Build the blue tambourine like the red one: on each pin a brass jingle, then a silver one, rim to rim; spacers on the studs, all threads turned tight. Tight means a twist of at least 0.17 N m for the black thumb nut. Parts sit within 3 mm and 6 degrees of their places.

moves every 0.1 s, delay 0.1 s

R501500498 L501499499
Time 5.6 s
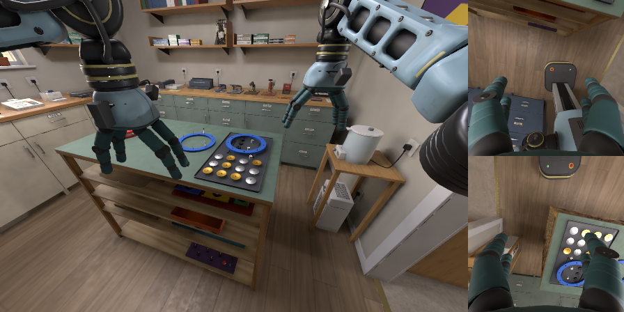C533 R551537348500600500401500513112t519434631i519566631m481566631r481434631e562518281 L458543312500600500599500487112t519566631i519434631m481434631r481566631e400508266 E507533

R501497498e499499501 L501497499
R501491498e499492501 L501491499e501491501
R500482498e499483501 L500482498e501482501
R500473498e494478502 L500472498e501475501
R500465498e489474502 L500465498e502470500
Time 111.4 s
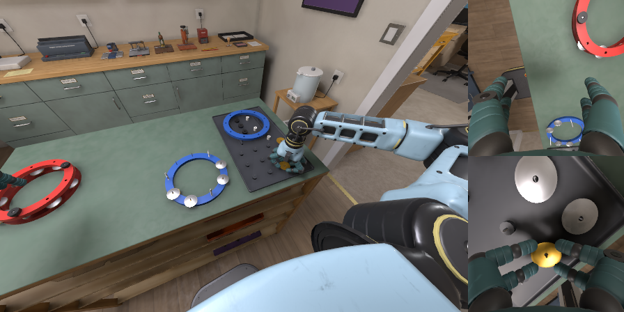C549 R549624343500600500585500448021t519481609i519519609m481519609r481482609e609555297 L380575282500600500477500597112t519566631i519434631m481434631r481566631e376538207 E474549

hold
R501499499t500503499i500496498m500496498r500503498
R500497499r500503499
R500493499
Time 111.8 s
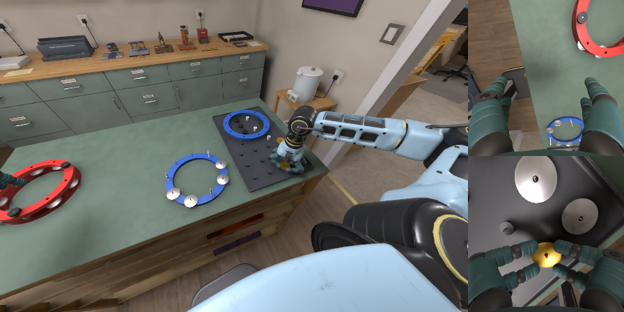C549 R549624343500600500585500448016t519484608i519516607m481516607r481484607e609555297 L380575282500600500477500597112t519566631i519434631m481434631r481566631e376538207 E474549

R500488499t500501500i500498500m500498500r500503500
R501483499
R501478499t500502500m500497500
R489473499i500497499
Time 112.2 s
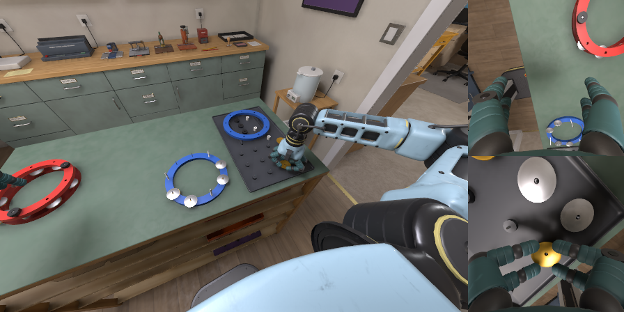C549 R549620343500600500585500448014t519485608i519515608m481516608r481485608e609555296 L380575282500600500477500597112t519566631i519434631m481434631r481566631e376538207 E474549

R470468500r500503498
R448471501t500502499m500496499r500504498
R431480501t500503499i500496498m500496498
R421490500
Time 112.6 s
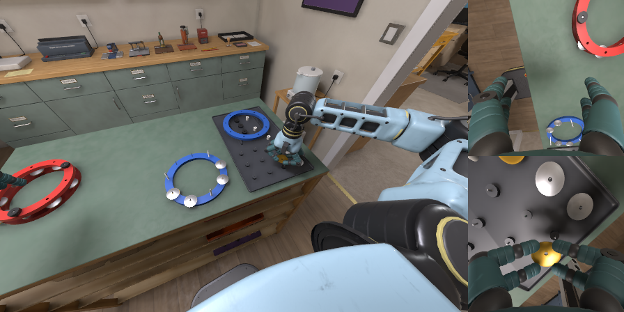C549 R539611344500600500585500448014t519485608i519515608m481515608r481485608e602549306 L380575282500600500477500597112t519566631i519434631m481434631r481566631e376538207 E474549

R417496500e437472551
R416499499r500505498
R415500499
R415500499
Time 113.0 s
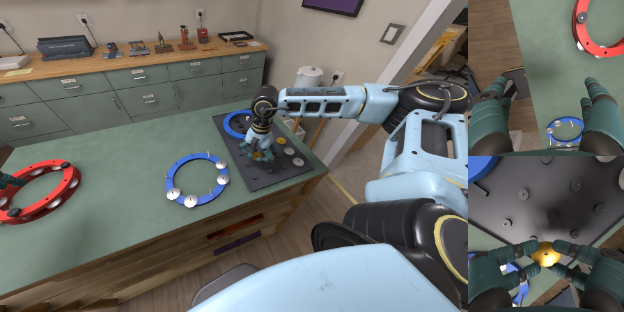C549 R517610344501600500585499448014t519485609i519515608m481515608r481485609e588543318 L380575282500600500477500597112t519566631i519434631m481434631r481566631e377538207 E474549

R414500500
R415500500
R415500499e417498511
R415500499
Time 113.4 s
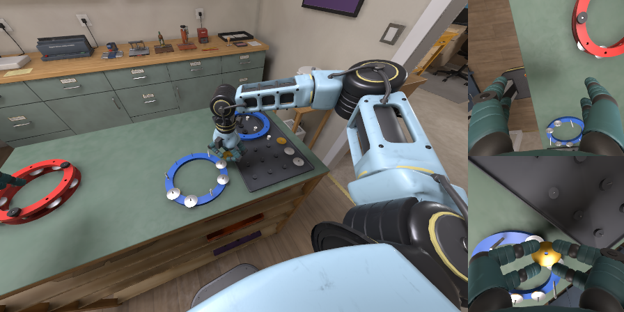C549 R488610345501600499585499448014t519485609i519515608m481515608r481485609e557539329 L380575281500600500477500597112t519566631i519434631m481434631r481566631e377538207 E474549

R415500500
R415502500
R416506500
R429512499
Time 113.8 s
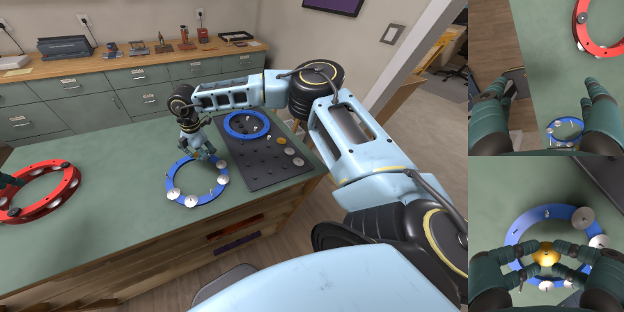C549 R461610345501600499585499448014t519485609i519515608m481515608r481485609e531542327 L380575281500600500477500597112t519566631i519434631m481434631r481566631e377538207 E474549

R450518499
R472517500
R488512501
R497506501
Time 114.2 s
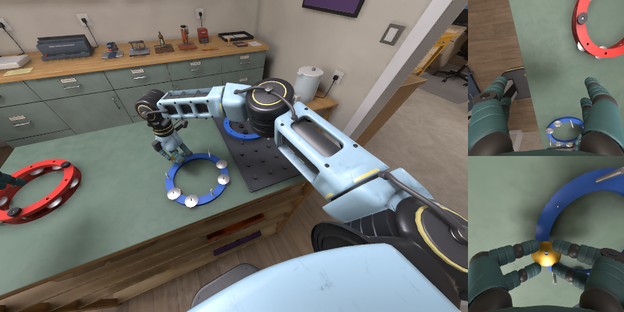C549 R446614345501600499585499448013t519485609i519515608m481515608r481486609e518547322 L380575281500600500477500597112t519566631i519434631m481434631r481566631e377538207 E474549

hold
hold
hold
hold
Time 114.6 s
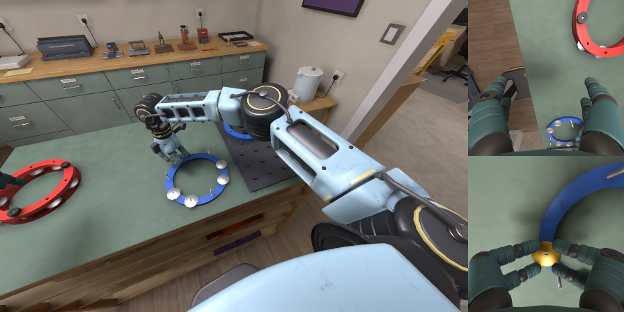C549 R444616346500600500585500448013t519485609i519515608m481515608r481486609e517548321 L380575281500600500477500597112t519566631i519434631m481434631r481566631e377538207 E474549

hold
hold
R503499500
R504499500
hold
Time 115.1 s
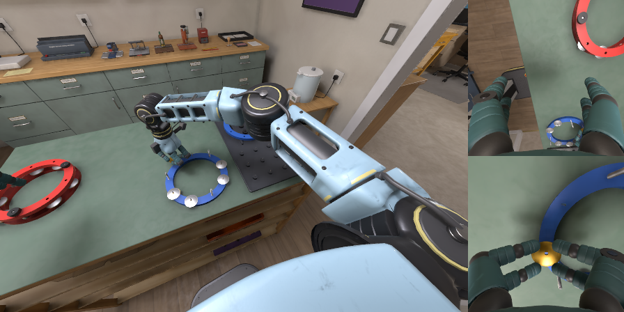C549 R445616346500600500585500448013t519485609i519515608m481515608r481486609e517548321 L380575281500600500477500597112t519566631i519434631m481434631r481566631e377538207 E474549

hold
R502499499
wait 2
R501500499
R501501499
R500503500
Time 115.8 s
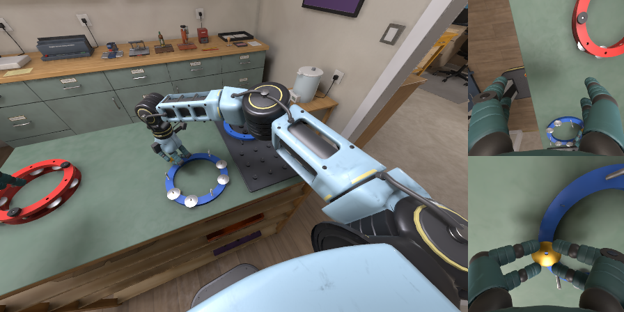C549 R445616346500600500585500448013t519485609i519515608m481515608r481486609e517548322 L380575281500600500477500597112t519566631i519434631m481434631r481566631e377538207 E474549

R501505500
R501507499
R501507499
R501507499
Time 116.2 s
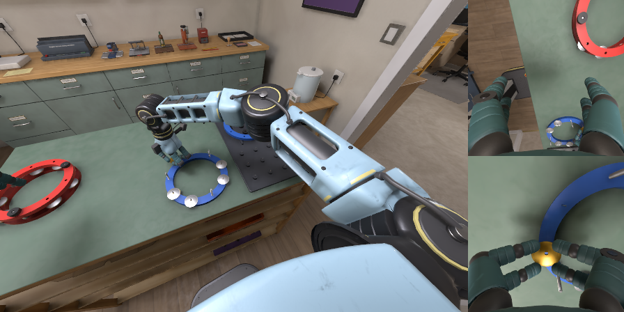C549 R445617346500600500585500448013t519485609i519515608m481515608r481486609e517549321 L380575281500600500477500597112t519566631i519434631m481434631r481566631e377538207 E474549

R502507500
R502507499
R502507499
R501507499
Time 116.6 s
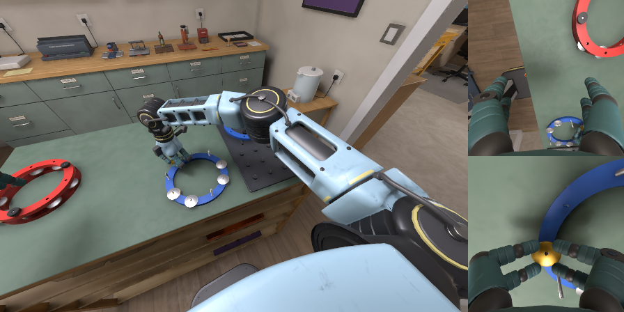C549 R445620346500600500585500448013t519485609i519515608m481515608r481486609e517550321 L380575281500600500477500597112t519566631i519434631m481434631r481566631e377538207 E474549

R501508499
R502508500
R502506499
hold
